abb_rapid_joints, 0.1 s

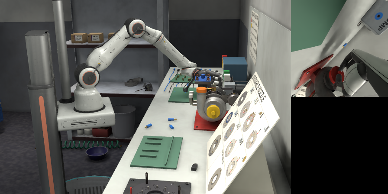R joints -10 44 91 -115 89 2, 694 -179 919, -27 -96 -1, 91 -25 -31, 3, tips 25 50 153, 26 83 156, 9 64 89, -14 61 79, -32 60 72. Torso joints 427. Base. Camera 27 -1835 1450, 17 94 -30, 98 -19 -3
MoveAbsJ [-9.6,43.6,90.5,-115.1,89.1,2.4], vmax, fine, tool0;
g_MoveTo 2.6;
Set_thumb [25.2,49.7,153.4];
Set_index [25.5,83.0,156.3];
Set_middle [8.8,64.0,88.8];
Set_ring [-14.2,61.3,79.2];
Set_little [-31.6,59.9,72.0];
Set_torso [426.8];
Set_base [0.0,0.0,0.0];

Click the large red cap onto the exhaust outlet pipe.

MoveAbsJ [-8.7,43.0,91.7,-115.5,88.2,3.3], vmax, fine, tool0;
g_MoveTo 0.0;
Set_thumb [27.2,64.4,146.9];
Set_index [28.5,69.8,150.5];
Set_middle [8.9,63.6,89.0];
Set_ring [-14.3,61.6,79.0];
Set_little [-30.8,59.3,72.3];
Set_base [0.0,0.2,0.1];
